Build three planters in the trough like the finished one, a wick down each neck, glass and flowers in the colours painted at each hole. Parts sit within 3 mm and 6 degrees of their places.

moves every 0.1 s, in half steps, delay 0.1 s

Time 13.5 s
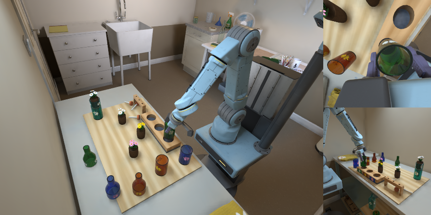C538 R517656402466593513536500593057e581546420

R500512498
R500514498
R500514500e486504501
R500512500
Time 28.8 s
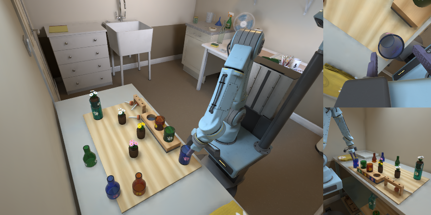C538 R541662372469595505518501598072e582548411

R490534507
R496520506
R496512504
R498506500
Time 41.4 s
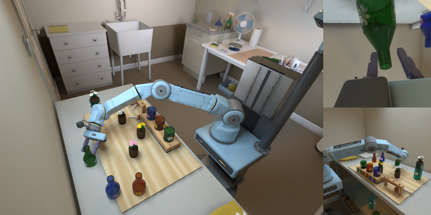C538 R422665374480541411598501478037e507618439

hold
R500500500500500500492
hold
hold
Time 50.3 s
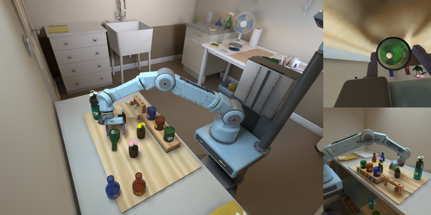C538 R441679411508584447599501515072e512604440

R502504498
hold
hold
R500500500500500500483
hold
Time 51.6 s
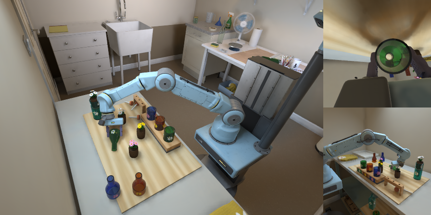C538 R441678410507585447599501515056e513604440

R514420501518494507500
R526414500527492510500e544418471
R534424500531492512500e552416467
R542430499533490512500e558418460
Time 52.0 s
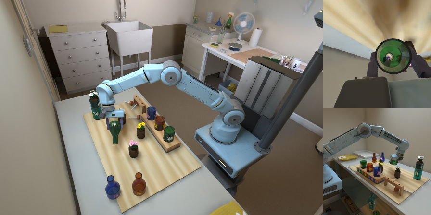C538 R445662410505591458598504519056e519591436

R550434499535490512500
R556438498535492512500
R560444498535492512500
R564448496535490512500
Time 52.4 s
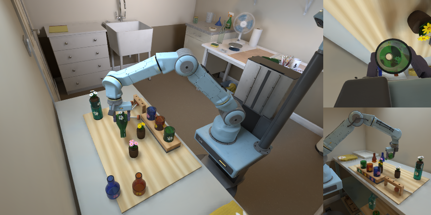C538 R455648410497598482596508527056e533573427

R566452496535490512500
R570456496533492512500
R572460495533492512500
R574462495535490512500
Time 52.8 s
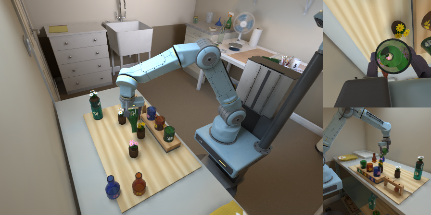C538 R469638409488599506593509535056e551560418

R576466493535490512500
R578470493535492512500
R580474493535492512500
R578482493535492512500
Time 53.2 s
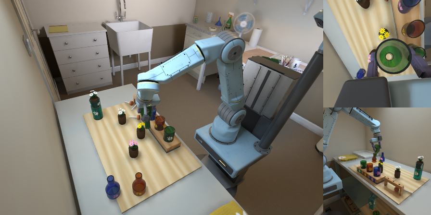C538 R486630408477593529590508544056e569551414

R580486493535492512500
R580494491535492512500
R576506491533492512500
R564522492527494510500
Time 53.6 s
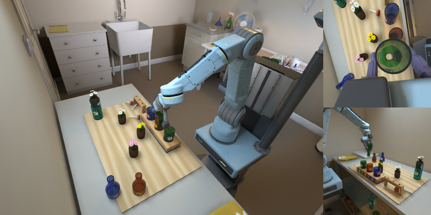C538 R503627407467580550586504551056e583547414

R548532495520494507500
R528532496512496503500
R512526497
R504514500
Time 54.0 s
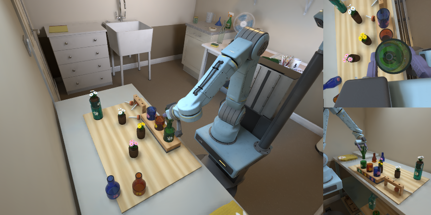C538 R514633406460569560583501555056e586546412

hold
hold
hold
hold
hold
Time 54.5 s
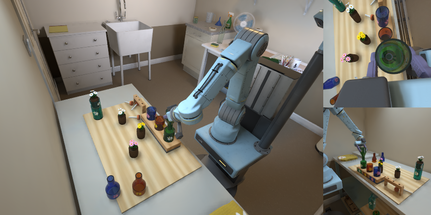C538 R514635406460569560583501555056e585547411

R500520500
R500542498
R498556498
R500558500500500498500
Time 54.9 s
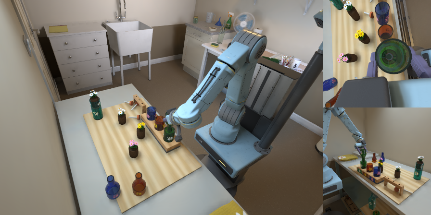C538 R514641406460569560584501555056e583548408

R500556500e464518474
R502548500
R502532500
R500520498
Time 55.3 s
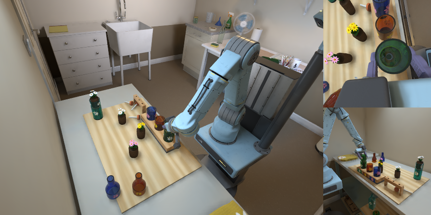C538 R514652406460570560584500555056e576552402

hold
hold
R500500500
hold
R500500500500500500512
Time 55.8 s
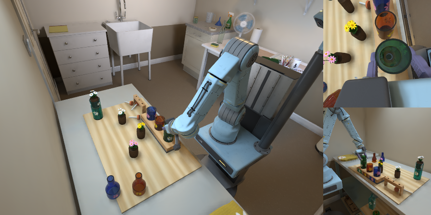C538 R514654406460570560583500555056e574553401

hold
hold
hold
hold
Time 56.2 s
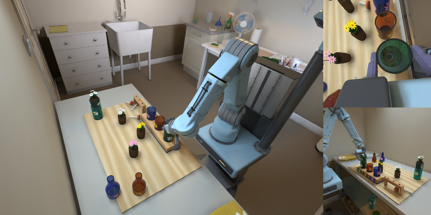C538 R514654406460570560583500555069e574553401

hold
R498500498
R498498496
R503488488
R511476477
R519458457
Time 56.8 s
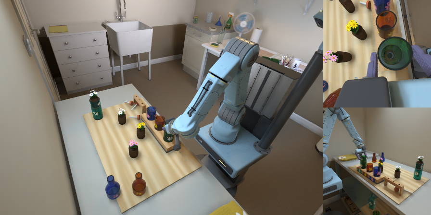C538 R515652404460570560584500555069e575552401

R524446438
R513456415502492502500
R494478400502486502500
R479494391502484502500
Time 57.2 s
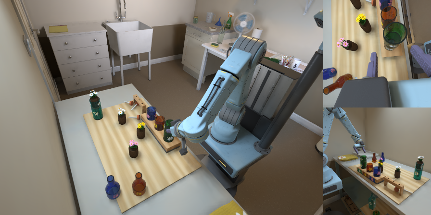C538 R518643389458569559581500558069e580551401

R473500394500482502500
R467506394500482502500
R465512394500482502500
R461516394502482502500
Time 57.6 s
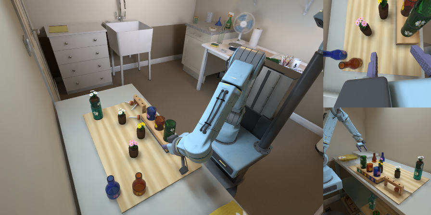C538 R512643365450568553573501568069e577556389

R457520399502480502477
R454526403500480502500
R452528411500482502500
R451532429500484502500
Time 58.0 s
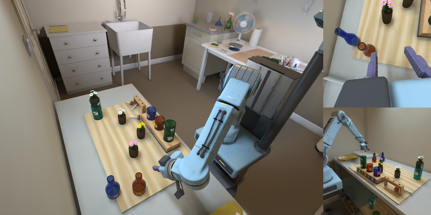C538 R503648343442567547563501577050e571566376

R453536451500488502500
R465528478
R476520496500496500500
R488510503
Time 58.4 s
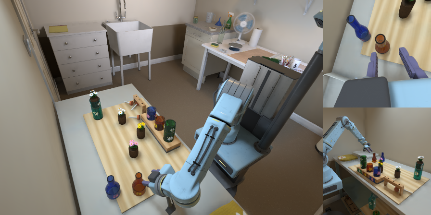C538 R495654334439566543558501582046e566576368

R496504504
hold
hold
hold
R484516505
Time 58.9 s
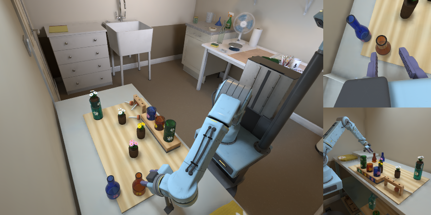C538 R494655335438566542557501582046e565576368

R471530512
R465536520
R471532524498500500500e472512508
R481524519
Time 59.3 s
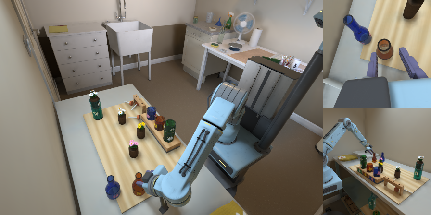C538 R489660337438566542557501582046e561579367

R491514513
R498506504
hold
hold
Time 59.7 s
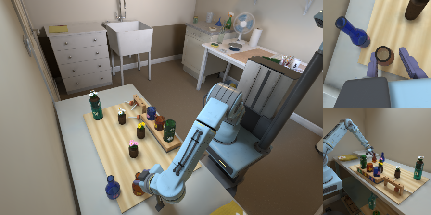C538 R486664340438567542557501582046e558580368

R500500500500500500477
hold
hold
hold
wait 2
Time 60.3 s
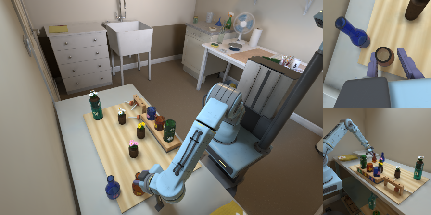C538 R486664340438567542557501582037e558580368

hold
R500500500500500500492
hold
hold
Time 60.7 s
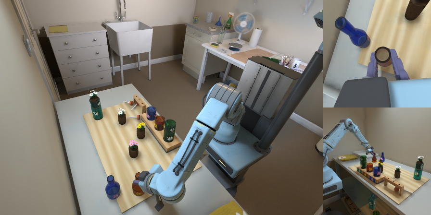C538 R486664340438567542557501582026e558580368

R500500500500500500504
hold
hold
hold
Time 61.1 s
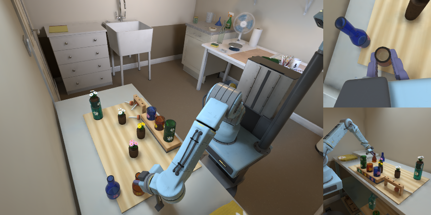C538 R486664340438567542557501582026e558580368

hold
R500484500
R498468500498500498500
R494466504491500491500
R491476509485502481500
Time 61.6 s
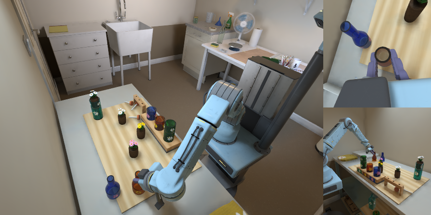C538 R486660340439568541557502582026e559579370

R487486513480502475500
R489494513478502471500
R487502513476502471500
R487504513476502471500
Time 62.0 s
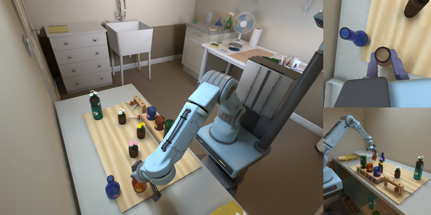C538 R483657343454584530559503581026e553575379

R487506513476504471500
R487508511476504471500
R487510511476502471500
R489512511476502471500
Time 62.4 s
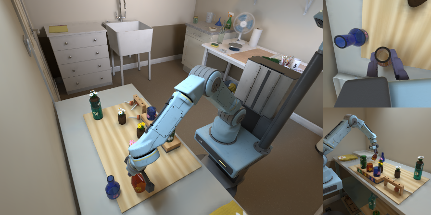C538 R480659345474595515561504579026e545575389

R491512511476502471500
R491514509476502471500
R491512509476502471500
R491514509478502471500e453532547
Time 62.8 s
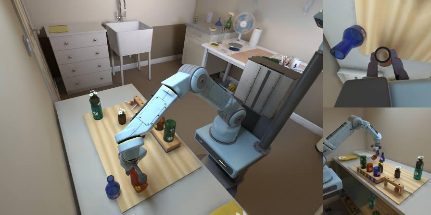C538 R478662347495600498563505577026e536578399

R491514509478504473500
R491516509476504473500
R492516506476502471500
R494516506476502471500
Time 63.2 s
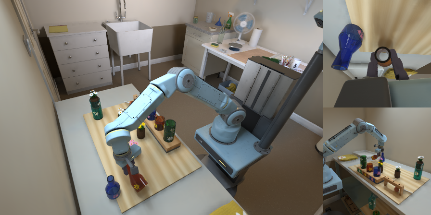C538 R476665349515597481566504575026e526585408

R494516504476502471500
R494516504476502471500
R494518502476502471500
R496518502476504471500
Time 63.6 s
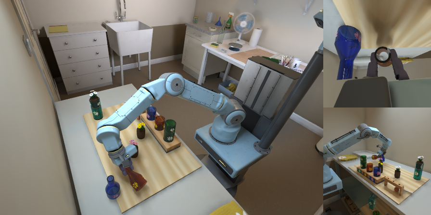C538 R474668350535587464568503574026e518596415

R498518502476504471500
R500518502476502473500
R500518500476502473500
R500522500478502475500
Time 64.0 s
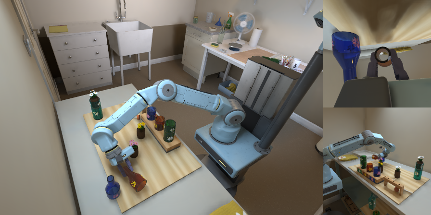C538 R474672350550570450570501572026e511608421

R500532500487502483500
R500540500494500492500
R500536498
R500524500
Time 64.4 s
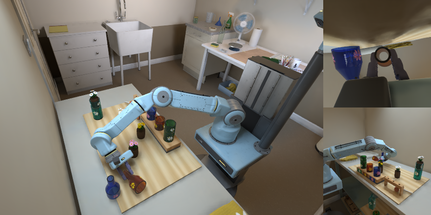C538 R474680350557560443570500571026e507619423

R502510500
R500502500
hold
hold
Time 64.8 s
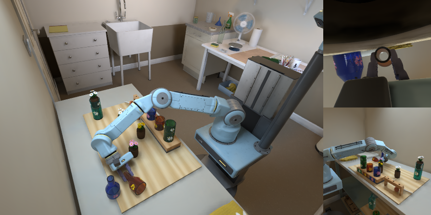C538 R474682350557559443570500571026e507621422

R500502500500500500510
hold
R500500500500500500511
hold
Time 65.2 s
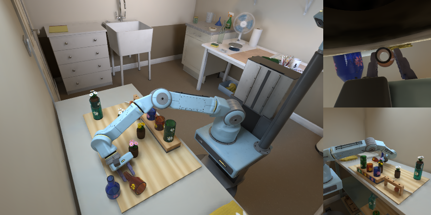C538 R474682350557559443570500571038e507621422

R500500500
hold
hold
hold
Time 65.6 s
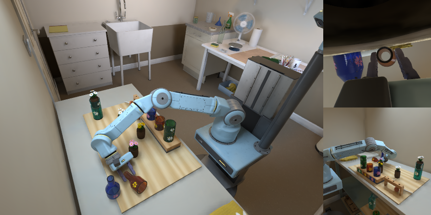C538 R474682350557559443570500571038e507621422

hold
hold
hold
R488490507
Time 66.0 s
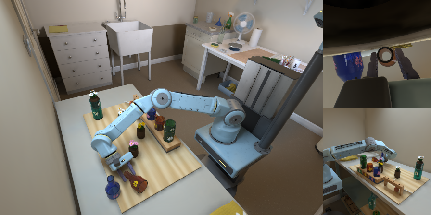C538 R474682350557559443570500571038e507621422

R477478514502500502500
R473456520508500507500e506478500
R477438519513500515534e512452501
R485434517519500521500e522432495
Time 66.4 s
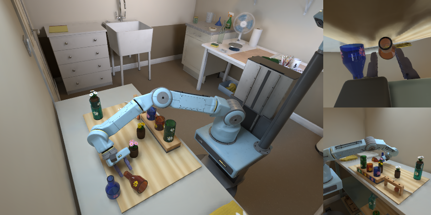C538 R469675353555564446570500571038e507619422

R493442508524500525500e527426484
R498446500526500526500e533424478
R502448498528498528500e537426476
R507452492528498528500
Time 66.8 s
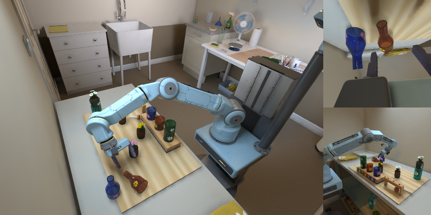C538 R468662355541581459570501571072e513604419

R513454485526500528500
R519458479526500528500
R524462474526498526500
R528470470526498526500
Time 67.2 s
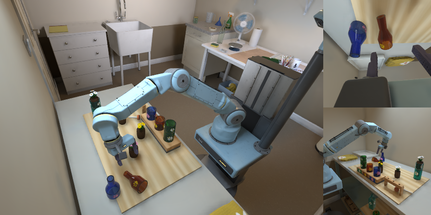C538 R471652351522595476569502572072e522589413

R532478468526500528500
R534488464528500528500
R536496464528498528500
R534508464526498526500
